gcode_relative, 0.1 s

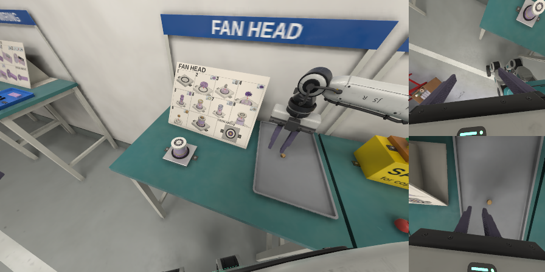R 444 -353 863, 0 0 -100, -64 -77 0, 32. L 304 356 1085, 0 0 -100, 0 -100 0, 128. Base. Head -10 45. Camera 150 -14 1271, 70 -12 -71, -17 -99 0

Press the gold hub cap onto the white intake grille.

T1 G91 G1 X-2.6 Y-11.8 Z-8.3
